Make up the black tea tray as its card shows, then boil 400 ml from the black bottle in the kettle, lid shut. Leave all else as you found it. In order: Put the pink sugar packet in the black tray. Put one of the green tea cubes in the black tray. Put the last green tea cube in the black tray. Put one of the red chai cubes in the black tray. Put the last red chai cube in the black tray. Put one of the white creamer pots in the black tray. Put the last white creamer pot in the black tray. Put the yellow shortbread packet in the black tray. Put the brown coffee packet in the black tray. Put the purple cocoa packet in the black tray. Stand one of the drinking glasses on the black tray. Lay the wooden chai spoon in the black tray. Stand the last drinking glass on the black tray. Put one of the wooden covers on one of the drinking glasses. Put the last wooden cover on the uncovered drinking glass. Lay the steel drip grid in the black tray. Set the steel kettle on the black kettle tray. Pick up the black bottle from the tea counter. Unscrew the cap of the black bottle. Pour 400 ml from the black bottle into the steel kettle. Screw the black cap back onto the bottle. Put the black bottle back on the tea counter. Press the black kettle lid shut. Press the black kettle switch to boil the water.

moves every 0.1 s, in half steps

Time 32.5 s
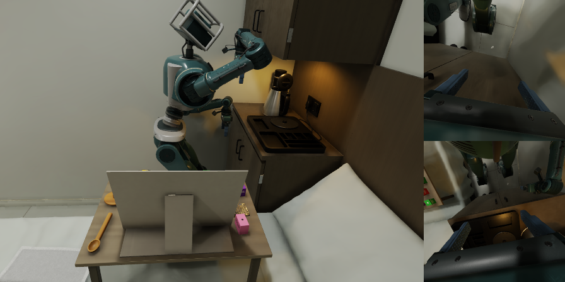C527 R540579587500600500490500600110e548536514 L535684653501600499489501599110e465652672

hold
B498499497
B493497488
B486494475
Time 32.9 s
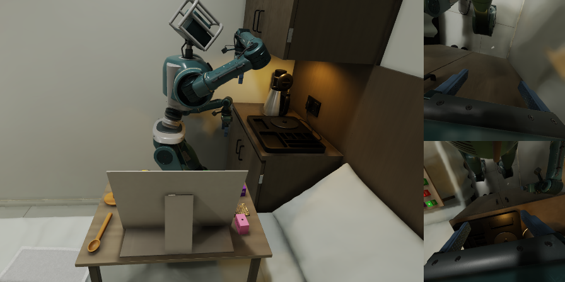C527 R539579585500600500492500600110e546536512 L535684651501600499491501600110e465652672

B479491462
B473489451
B468487441
B463485432
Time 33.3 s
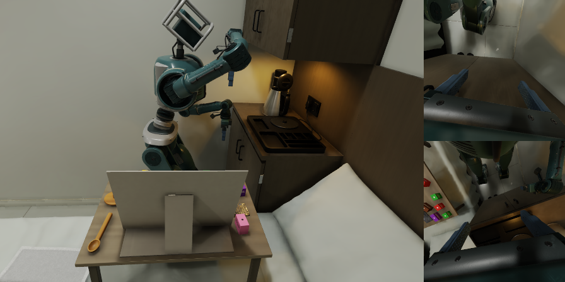C527 R526579568500600500507500600110e525536497 L532684634500600499506501600110e466652666

B460484426
B457483423
B456483420
B456484422
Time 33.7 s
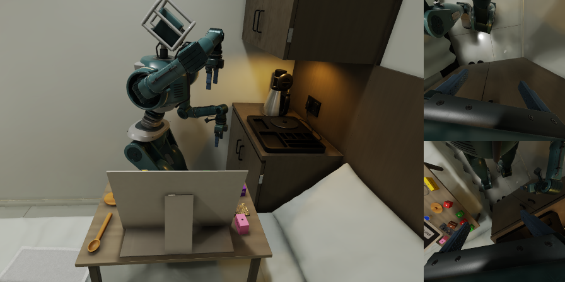C527 R502579547500600500530500595110e486536478 L523684610500600499529501596110e466652656

B458484423
B460485428
B464486435
B469487443
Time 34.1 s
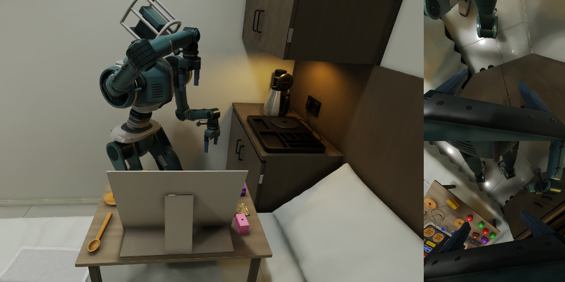C527 R477579534500600500549500587110e446536470 L510684591500600499548501588110e464652648

B475489453
B481492465
B488495477
B495498490
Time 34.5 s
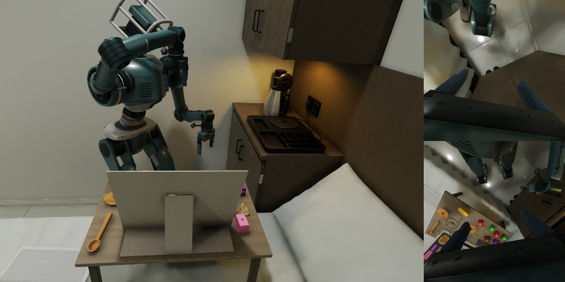C527 R465579529501600500557500582110e425536468 L504684584500600499556501583110e462652643

hold
hold
hold
hold
L507496488496500499500
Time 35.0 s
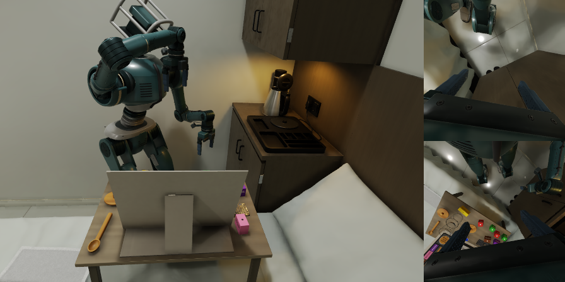C527 R465579529500600500557500582110e424536468 L504684584500600499556501583110e463652643

L517488471491498498500
L534478441483498498500
L546466416475496498500
L558456396468496496500
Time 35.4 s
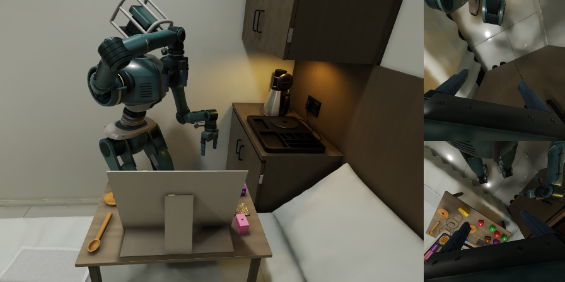C527 R465579529500600500557500582110e424536468 L510680573502599488554510583110e467654635

L562448382464496495500
L564440380462496496500
L562436380462498498500
L560430383462498496500
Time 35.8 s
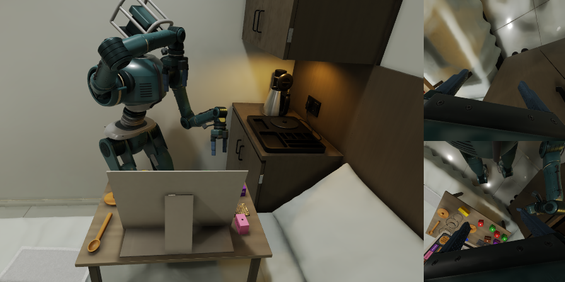C527 R465579529500600500557500582110e424536468 L522669551505594465553527580110e476654618

L555426386462498496500
L548426399466498497500
L538434418472498497500
L526450441479498499500
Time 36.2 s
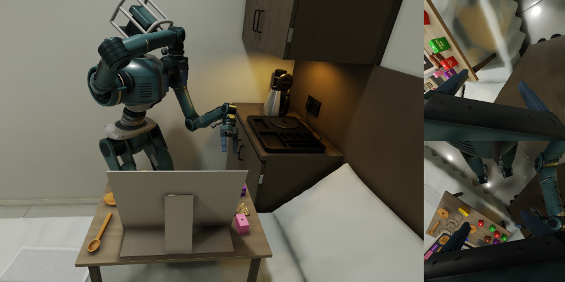C527 R465579529500600500557500582110e424536468 L534652527507581441553547571110e484649603

L516462459485500500500
L514458459485500498500
L517444448481500499500
L523422430475500498500
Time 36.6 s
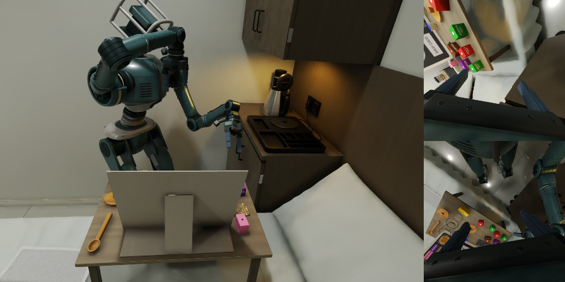C527 R465579529500600500557500582110e424536468 L538642518508573432553555565110e487646596

L526402417470502497500
L523386413467502498500
L518382419467502500500
L510390429471502499500
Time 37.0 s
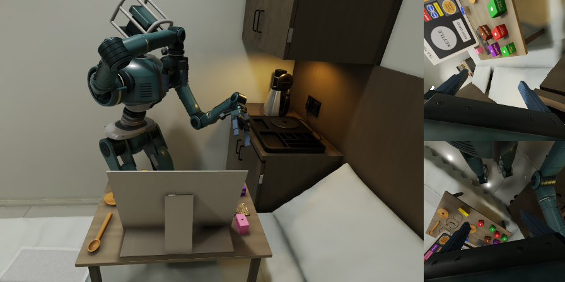C527 R465579529500600500557500582110e424536468 L542620500507556417555567550110e493637584

L505402441475502498500
L501426458481502499500
L501446471487502499500e503474472
L499448473488502501500
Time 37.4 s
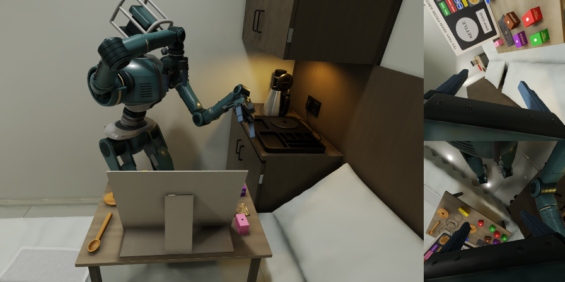C527 R465579529500600500557500582110e424536468 L543605491506544411556573540110e496629576

L498432468484502500500
L491406457480504501500
L485382450475506500500e526446473
L478368448471506501500e531440477
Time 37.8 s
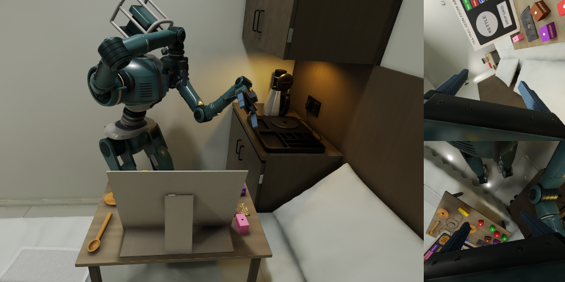C527 R465579529500600500557500582110e424536468 L541584482503530405556578527110e498621570

L477366452471506501500e530438482
L471366454473508501500e523432477
L468364457473508501500e519430478
L465362460471508501500e515428478
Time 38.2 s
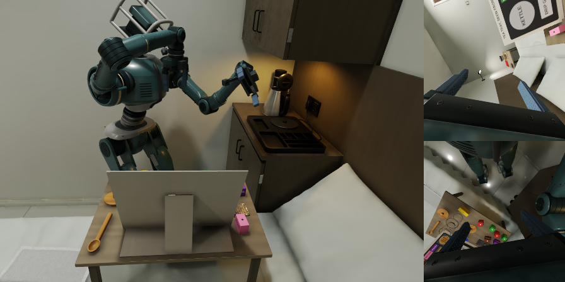C527 R465579529500600500557500582110e424536468 L535556472497511401557582507110e504606565

L464368464474506503500e512428482
L465376468476506502500e513426488
L468392473480506501500e506434490
L479424483485504500500e499450488
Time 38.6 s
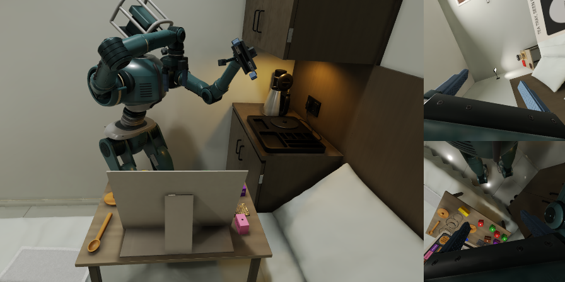C527 R465579529500600500557500582110e424536468 L528530465492494401556583491110e506591562

L485452490490504501500e496470491
L495478495
hold
L500500500
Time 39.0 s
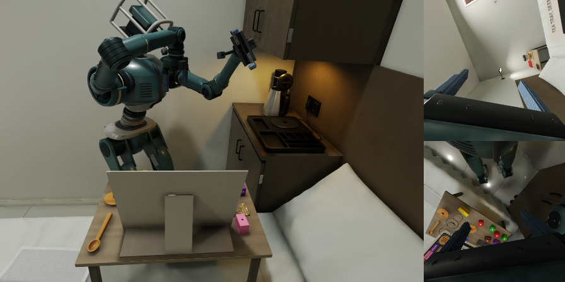C527 R465579529500600500557500582110e424536468 L526524464490490401555582486110e506586561

hold
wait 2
L500500500499498498500
L503498497499496496500
L509494494499490490500
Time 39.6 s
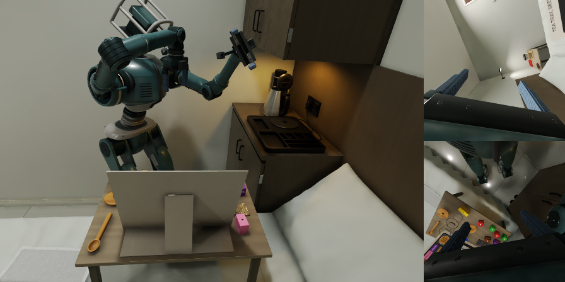C527 R465579529500600500557500582110e424536468 L526524464491489401556582486110e506587561

L514490490499482482500e507488504
L518486489497476472500e513488511
L522478488494470462500e513484511
L522470490494466452500e510480508
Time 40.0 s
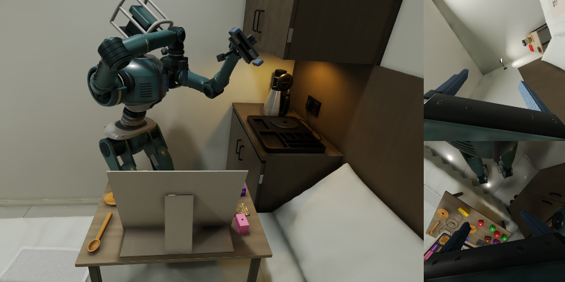C527 R465579529500600500557500582110e424536468 L529521462503488401569572494110e508584562

L516462492491464442500e514478513
L509456494487464433500e517478516
L497450497486466423500e517474518
L479450497486468415500e517470518
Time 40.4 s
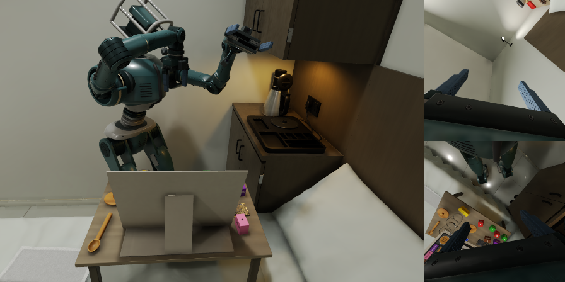C527 R465579529500600500557500582110e424536468 L532512460522473406595529514110e511579565

L458458497488474406500e518470522
L438474493490480399500e519470524
L427498488495488396500e516472523
L417530483503496392500e517468526
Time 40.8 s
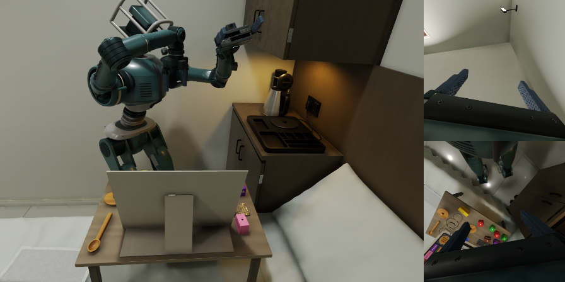C527 R465579529500600500557500582110e424536468 L520506458510453412587462530110e514572570

L420566480509502392500e517468533
L431598483518506396500e517468533
L449630487527510400500
L472652495536512408500
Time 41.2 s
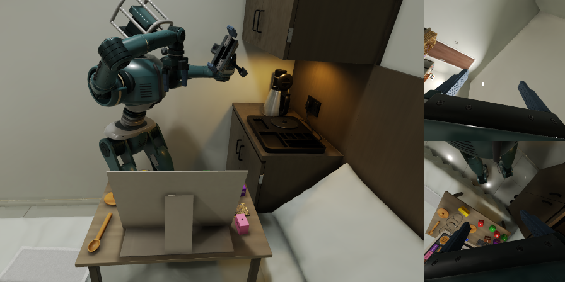C527 R465579529500600500557500582110e424536468 L505525454476470408536409520110e517566576

L500664506540510415500e512472530
L522666519544510424500e511480526
L541658531545508434500e509480525
L554640540544506445500e506478523
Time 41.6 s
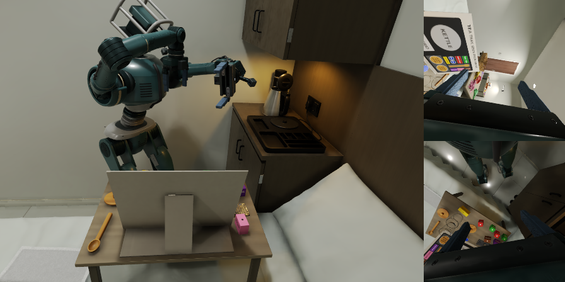C527 R465579529500600500557500582110e424536468 L508559457466516408482402490110e520562582

L555620545540506454500
L553596544534504464500
L543572538528502472500
L530546527518500483500
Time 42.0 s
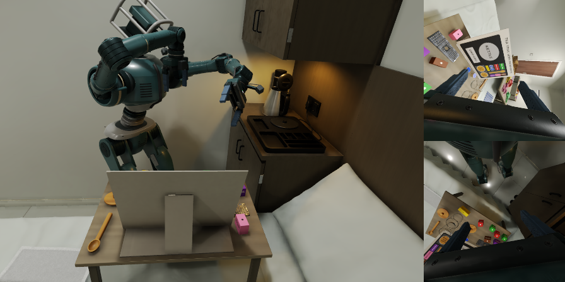C527 R465579529500600500557500582110e424536468 L519580466472547416456416468110e521558586

L516524514510500491500
hold
hold
hold
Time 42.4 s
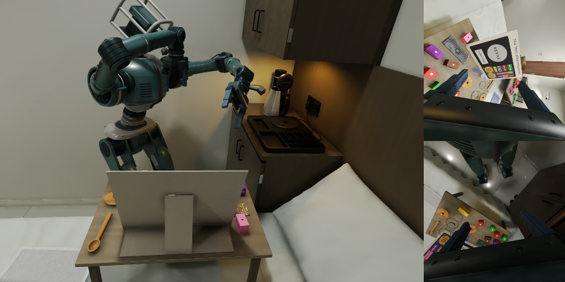C527 R465579529500600500557500582110e424536468 L521583468474552419452420464110e521558586

hold
B500500499
B501501493
B502503484
B503505473
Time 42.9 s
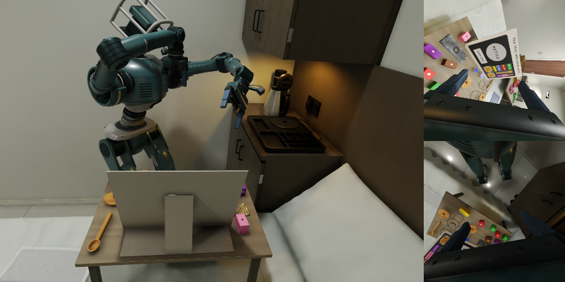C527 R465579529500600500558500581110e422536468 L519583466472552419452420465110e521557584

B505507463
B506508454
B507509446
B507510439
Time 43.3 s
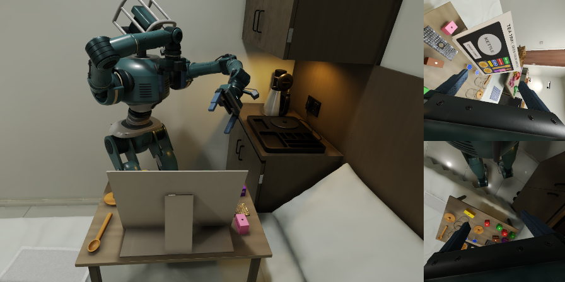C527 R462579523500600500568500573110e412536469 L508583454462552423448420471110e525557571

B508512432
B509513427
B510513422
B510513419
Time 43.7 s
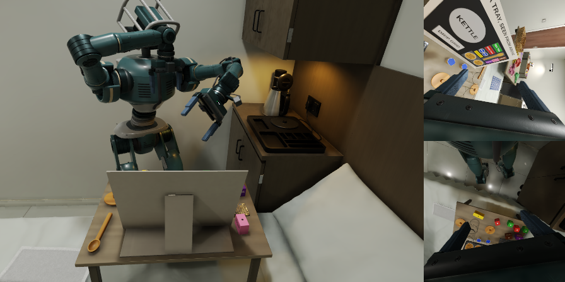C527 R456579516500600500582500557110e395536473 L486583438447552433443420483110e527557549

B511514417
B511514416
B511514416
B510513418
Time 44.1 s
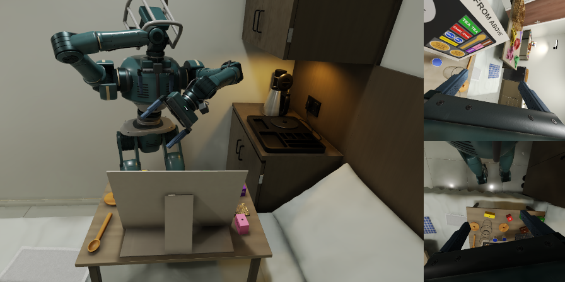C527 R446579509500600500594500535110e378536482 L457583426432552448440420498110e524557524

B509513423
B509512426
B509512431
B508511437
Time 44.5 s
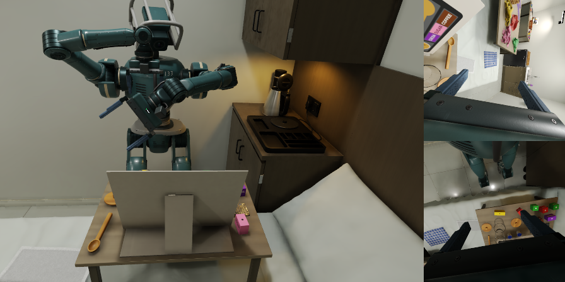C527 R437579505500600500599500514110e364536494 L429583422423552464441420511110e516557502

B507509445
B505508453
B504507462
B503505471
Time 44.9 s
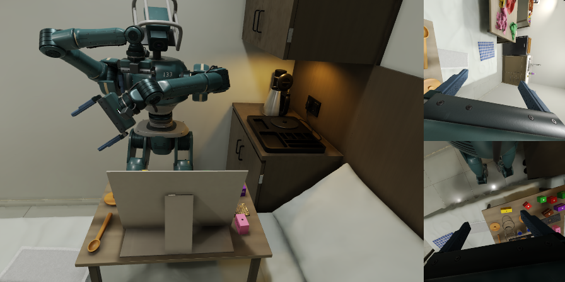C527 R431579503500600500600500501110e357536503 L412583422419552474443420518110e508557490

B503503481
B501501491
hold
hold
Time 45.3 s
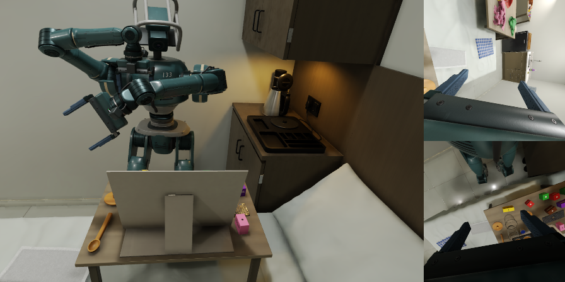C527 R428579503500600500600500496110e355536505 L406583423417552478444420521110e506557487

hold
hold
R489506497500504500500 L512508505497504495500
R472512495500510500500 L528518513495510489500
